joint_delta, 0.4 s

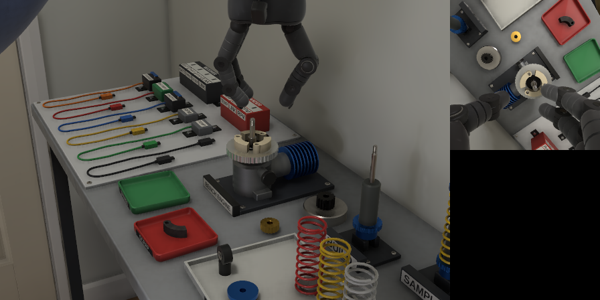R joints 134 -5 -105 96 -64 41 36, 590 278 174, 0 0 -100, -93 37 0, 43, tips 0 -33 176, 15 32 178, -15 32 178. Torso joints 454. Camera 421 -615 529, 11 89 -45, 99 -12 -1

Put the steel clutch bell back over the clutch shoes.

R547503429512593532068501t500500501i500500500m500500500
